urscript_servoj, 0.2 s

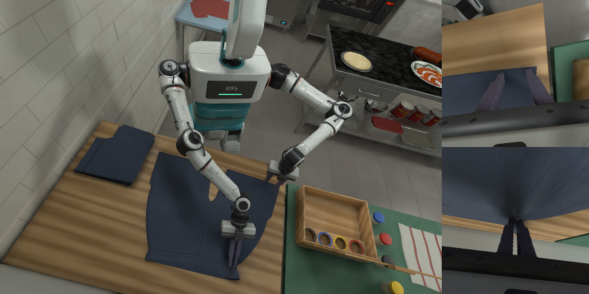R joints 78 -7 -112 37 -134 52 -93, 742 -37 859, 72 -16 -67, 22 98 1, 8. L joints 86 50 -101 108 -97 78 -144, 430 222 870, 0 0 -100, 41 91 0, 50. Torso joints 389. Base. Camera 786 -232 1805, -52 21 -83, 15 98 15
servoj([1.3591, -0.1307, -1.9564, 0.6535, -2.3320, 0.9068, -1.6316]) # right
rq_move(239) # right
servoj([1.5000, 0.8657, -1.7579, 1.8895, -1.6932, 1.3562, -2.5190]) # left
rq_move(155) # left
set_torso([0.389])
set_base([0.000, 0.000, 0.0000])

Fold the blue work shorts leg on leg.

servoj([1.3503, -0.1356, -1.9551, 0.6341, -2.3220, 0.9033, -1.6460]) # right
servoj([1.4945, 0.8388, -1.7550, 1.8361, -1.6863, 1.3515, -2.5806]) # left
set_base([0.000, 0.000, 0.0003])
